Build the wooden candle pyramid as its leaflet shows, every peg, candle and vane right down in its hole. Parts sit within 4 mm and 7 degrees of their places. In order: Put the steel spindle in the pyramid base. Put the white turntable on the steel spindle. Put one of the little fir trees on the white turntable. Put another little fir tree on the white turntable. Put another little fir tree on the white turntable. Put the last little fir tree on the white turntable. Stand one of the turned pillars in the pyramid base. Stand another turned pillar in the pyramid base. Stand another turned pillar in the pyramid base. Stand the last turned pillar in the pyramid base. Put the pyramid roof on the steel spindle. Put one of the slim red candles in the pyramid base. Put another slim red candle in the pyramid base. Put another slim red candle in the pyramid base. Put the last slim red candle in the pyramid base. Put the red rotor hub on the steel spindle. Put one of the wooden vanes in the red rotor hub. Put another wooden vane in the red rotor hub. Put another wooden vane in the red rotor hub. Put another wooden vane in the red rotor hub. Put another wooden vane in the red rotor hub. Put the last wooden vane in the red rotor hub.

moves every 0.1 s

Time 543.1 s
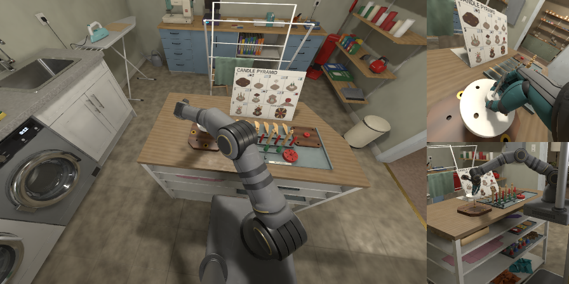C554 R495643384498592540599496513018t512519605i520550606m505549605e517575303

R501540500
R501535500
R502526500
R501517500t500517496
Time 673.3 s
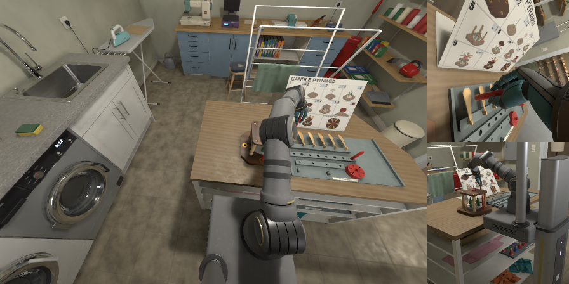C554 R613639382512596476589500546007t512530604i520550605m505548605e548578311

R434507511500516500500
R433508508500516500500
R433509506500516501500
R436512503499515501500
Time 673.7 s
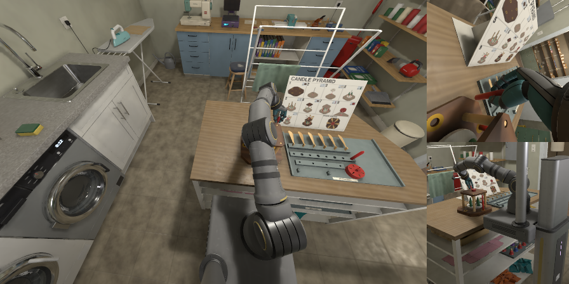C554 R591641385508597475596500529007t512530604i520550605m505548605e537583313

R442516501499514501500
R456519497499510500500
R476519494
R492515492
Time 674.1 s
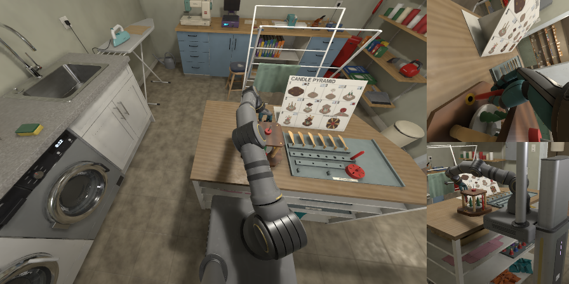C554 R573649383504596473599500515007t512530604i520550605m505548605e530588314

hold
R501502498500500501500
hold
R501500500
hold
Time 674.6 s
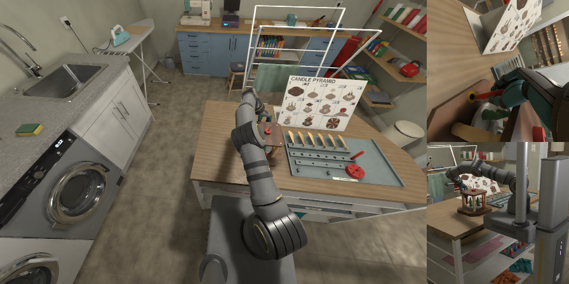C554 R573650383504596473599501515007t512530604i520550605m505548605e529588314

R501500500501500500500
R500503499506500500500
R500506497510501500500
R500507497509501500500
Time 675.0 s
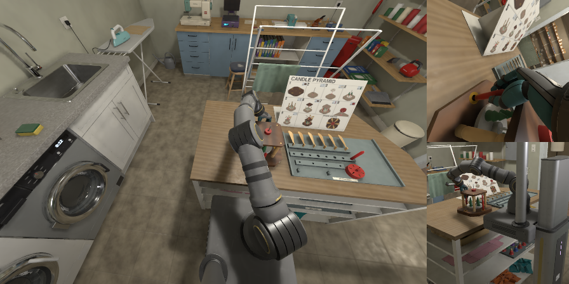C554 R572652383503598481599499515007t512530604i520550605m505548605e527585312

R501505498505500500500
R501505500
R500505500
R500507500
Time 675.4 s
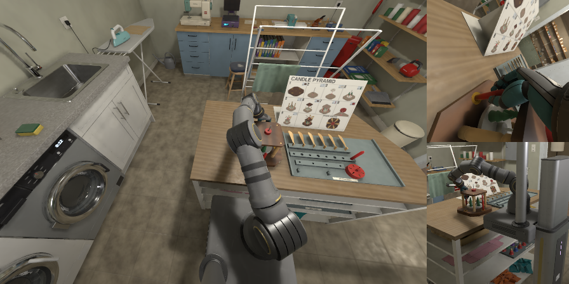C554 R572654382504599484599499515007t512530604i520550605m505548605e525584311

R501509500
R501509500
R501508499
hold
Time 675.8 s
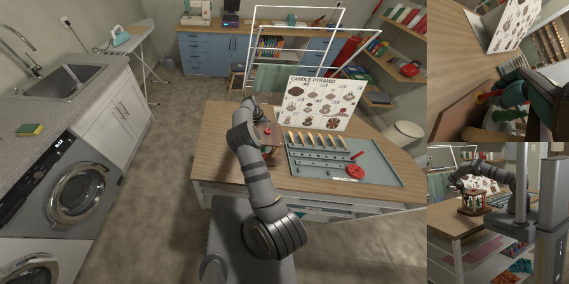C554 R572657382504599484599499515007t512530604i520550605m505548605e525586312

hold
hold
Rt500506498i500496499m500498500
Rt500502500i500499500m500499500
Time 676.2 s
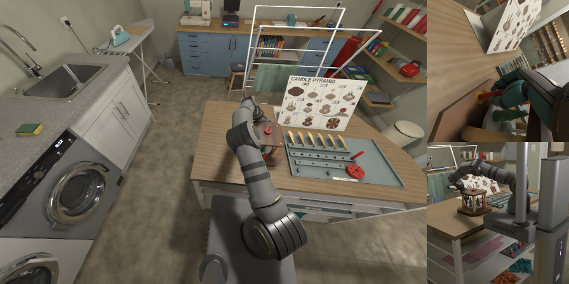C554 R572657382504599484599499515007t512530604i520550605m505548605e525586312

Rt500499500i500501500m500501500
Rt500499500i499501500
Rt500498500i500502500m500502500
Rt500498500i500503500m500503500
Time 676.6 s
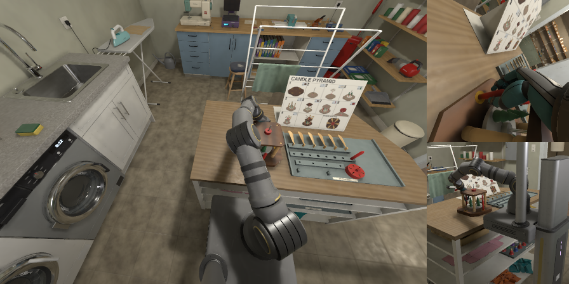C554 R572657382504599484599499515010t512528605i520552605m505549605e525586312

Rt500494500i500506500m500507500
Rt501492500i500508500m500509500
Ri500505500
hold
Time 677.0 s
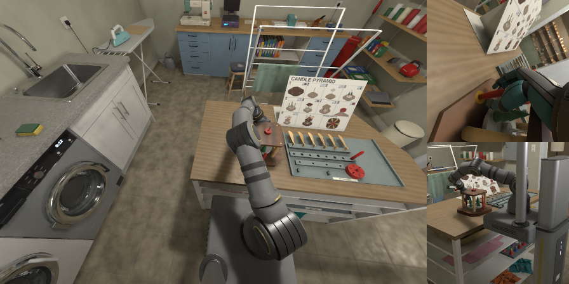C554 R572658382504599484599499515026t512520605i520559605m505558605e525586312

hold
Rm500501500
R501499501
R501495506
R504490512
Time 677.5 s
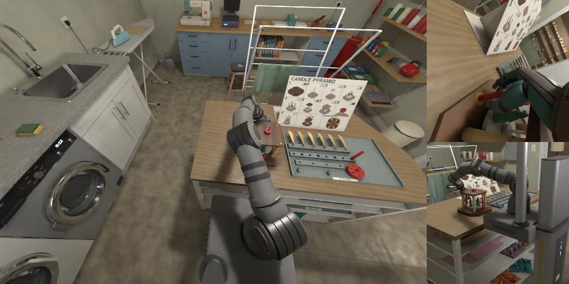C554 R572656384504599484599499515028t513519605i520559605m505560605e526586312

R513479518499496499500
R526471519497490499500
R541466513496483498500
R552466505494479497500
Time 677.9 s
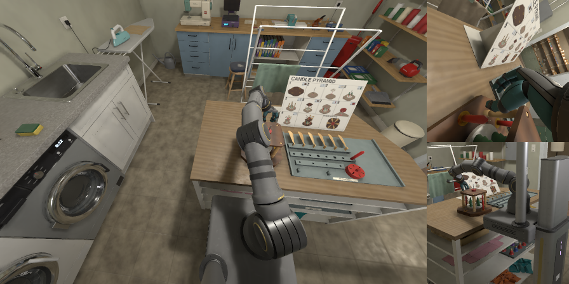C554 R581647389507598481597498526028t513519605i520559605m505560605e533587314

R557467498493476497500
R559469493493474497500
R558473484493473496500
R556478474493472495500
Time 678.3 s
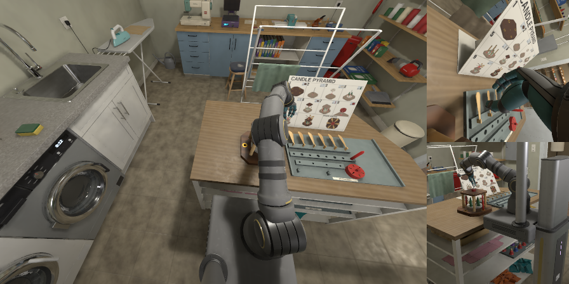C554 R606635386520595476580498560028t513519605i520559605m505560605e542577311

R550486462493471494500
R544494453494471494500
R536502445495473493500
R531507442495475494500
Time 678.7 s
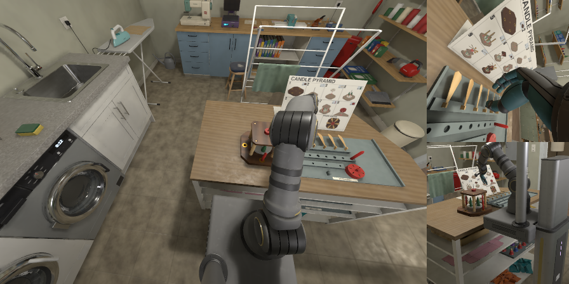C554 R622633368537591479553498585028t513519605i520559605m505560605e548561299

R527510442495477494500
R524510447496479495500
R517508459497484496500
R511505473498490497500
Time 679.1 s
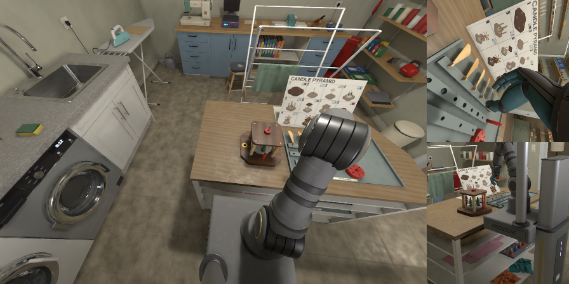C554 R631636350547587486530500595028t513519605i520559605m505560605e556552285

R506502487499495499500
hold
hold
hold
hold
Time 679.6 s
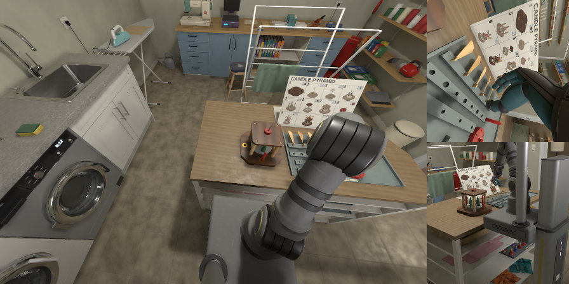C554 R632636348548587487527500596028t513519605i520559605m505560605e559551282

R500500500 B500497500
B500488500
B500475500
R503501500 B500461501
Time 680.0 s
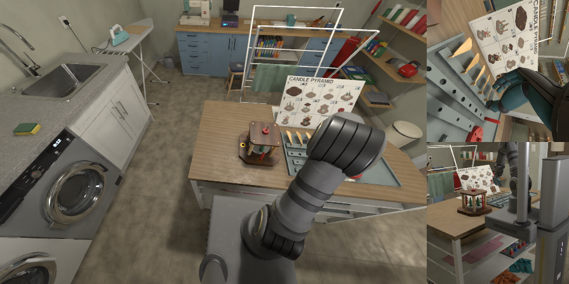C554 R632636347548587487527500596028t513519605i520559605m505560605e562551282

B500450501
B500443501
B500439501
B500437501
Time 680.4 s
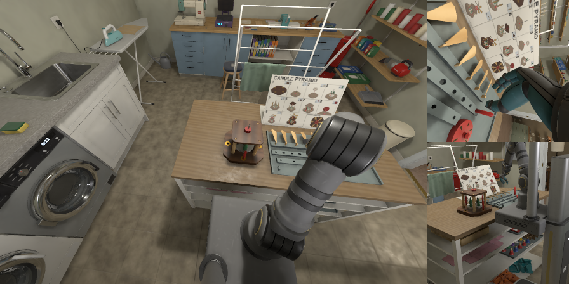C554 R632636348548587487527500596028t513519605i520559605m505560605e559551282

B500438501
B500443501
B500451501
B500462500
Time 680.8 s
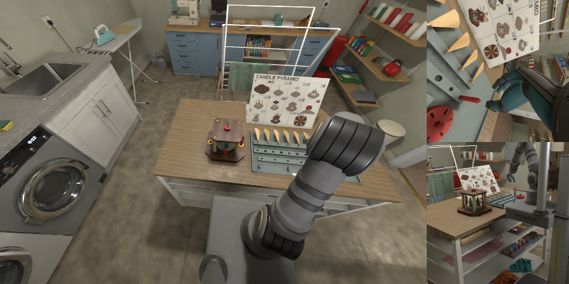C554 R632637348548587487527500596028t513519605i520559605m505560605e558551282

B500474500
B500488500
hold
hold
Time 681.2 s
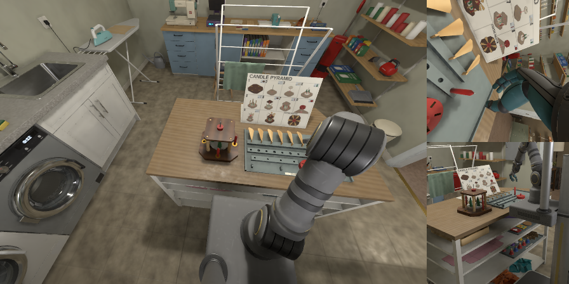C554 R632636348548587487527500596028t513519605i520559605m505560605e558551282

hold
hold
hold
hold
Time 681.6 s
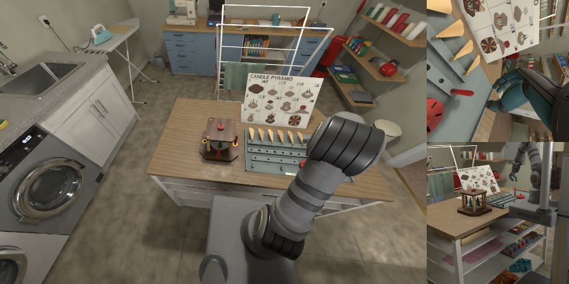C554 R632636348548587487527500596028t513519605i520559605m505560605e559551282

R501509499
R502519499
R502526499
R501525500
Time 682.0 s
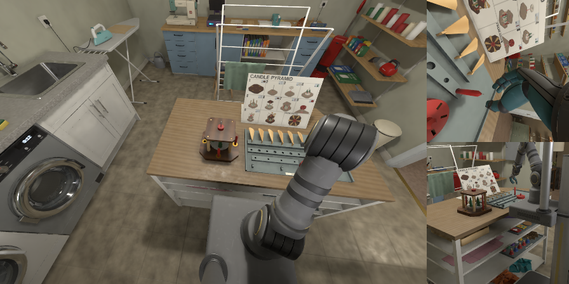C554 R632643347548587487527500596028t513519605i520559605m505560605e560553285

R500517500
hold
hold
hold
R500506500
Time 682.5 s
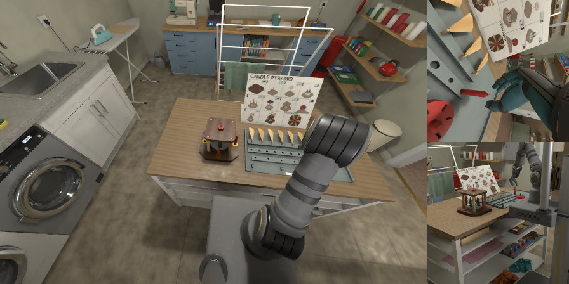C554 R632646347548587487527500596028t513519605i520559605m505560605e560554288

R500513500
R500522500
R500526500
R501524500
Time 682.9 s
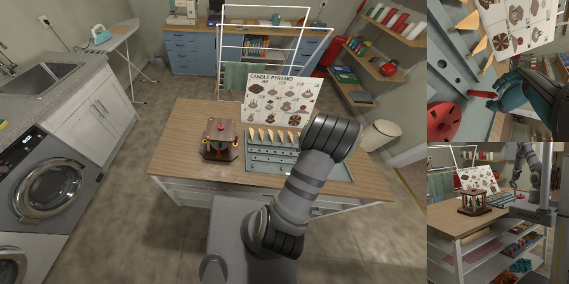C554 R632654347548587487527500596028t513519605i520559605m505560605e561558292

R501517500
R500509500
R500504500
R500501500
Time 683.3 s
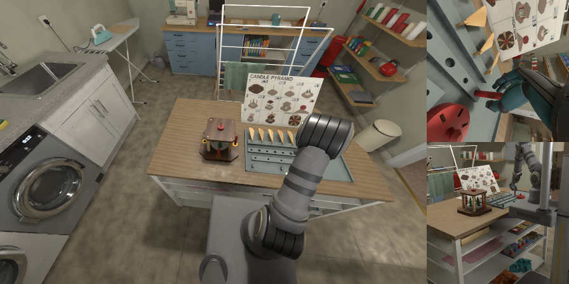C554 R632658347548587487527500596028t513519605i520559605m505560605e562560295

hold
hold
Rt500506500i500495500m500495500
hold
Rt500506500i500495500m500495500
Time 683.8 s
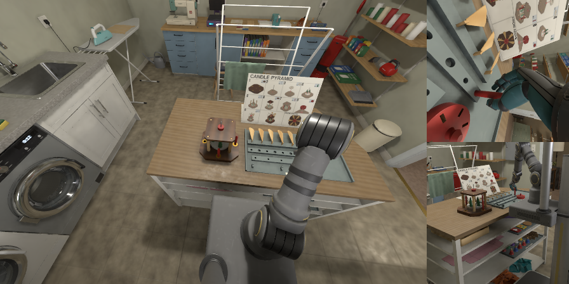C554 R632658347548587487527500596021t513523605i520556605m505556605e562560295

Rt500505500i500495500m500495500
Rt500505500i500495500m500495500
Rt500505500i500495500m500494500
Rt500505500i500494500m500494500
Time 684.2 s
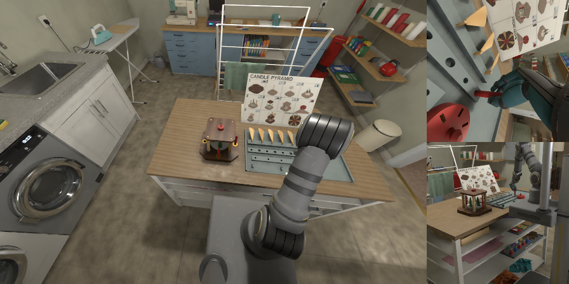C554 R632658347548587487527500596010t513528605i520550606m505550606e562560295

Rt500502499i500499499m500498499
Rt500506498i500498499m500498499
Rt501511496i499497498m500497497
R500496500t501510497
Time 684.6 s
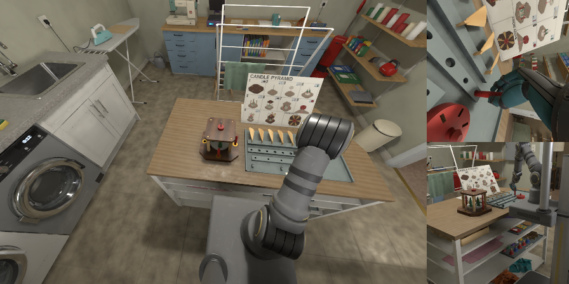C554 R632658347548587487527500596008t513529605i520550605m505550606e562560295

R500488500i499495499m500496498
R492479505500499500500
R477473513500498500500
R461471521500496500500
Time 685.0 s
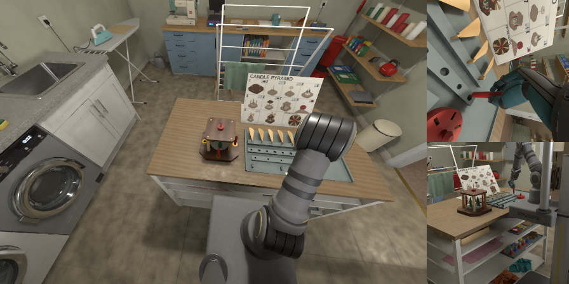C554 R627650350548587488526500597008t513529604i520549606m506550605e558557292

R450472526500496500500
R445473529500495500500
R443474531500495500500
R442474530500495500500
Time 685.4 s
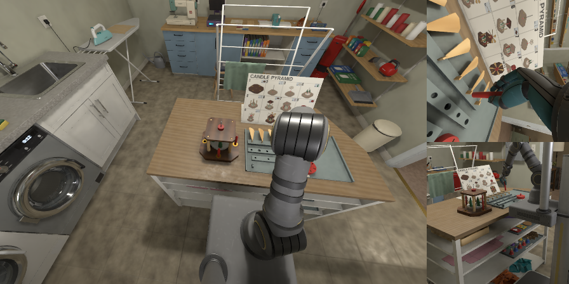C554 R606640361549587491519499598008t513529604i520549606m506550605e543553289

R442474530499495500500
R441474528500495500500
R440475526500495500500
R439475522500495500500
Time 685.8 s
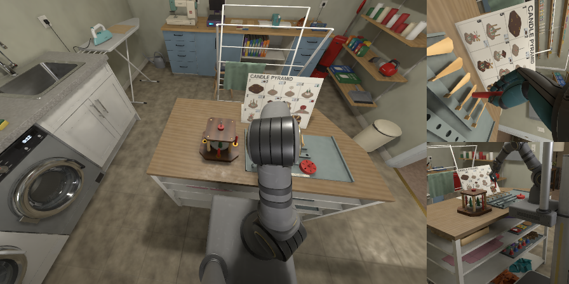C554 R587631370549587494513499599007t513529604i520549606m506550605e530553285

R438475519500495500500
R437476515500495500500
R436476512500495500500
R435477509500495500500
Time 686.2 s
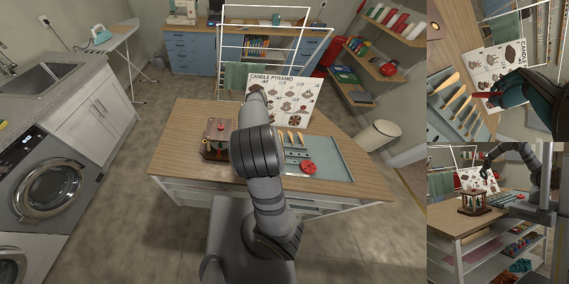C554 R559621377550587498506499600007t513529604i520549606m506550605e521553280

R435477505500495500500
R435478502500495500500
R435479499500496500500
R435480497500496500500
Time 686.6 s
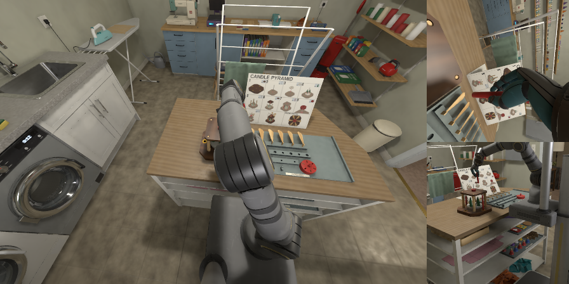C554 R537614378550587501501499600007t513529604i520549606m506550605e515554275

R434480495500496500500
R435482495500496500500
R435487495500496500500
R437496494499495500500
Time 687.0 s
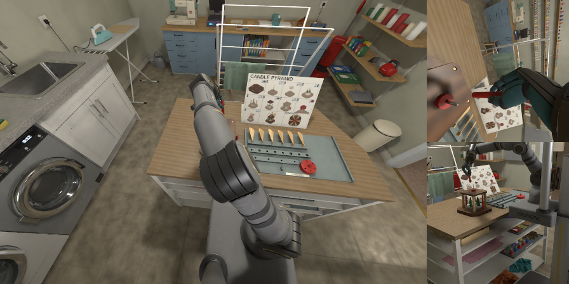C554 R509607375550586504495499600007t513529604i520549606m506550605e509556272

R440506493499495500500
R448518493500496501500
R457532493500496501500
R469542493
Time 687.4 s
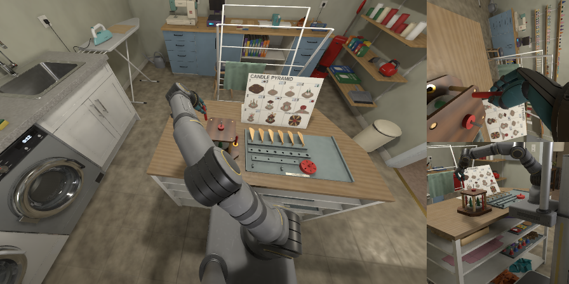C554 R489615373550587506489499599007t513529604i520549606m506550605e502562272

R482548494500497500500
R493550495
R500550496
R504549496500499501500e486517498
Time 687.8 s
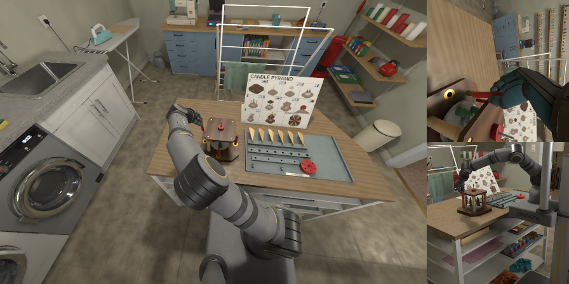C554 R486634371550586507487499599007t513529604i520549606m506550605e497568272

R507547497
R508541497
R508532498500499500500
R506520499
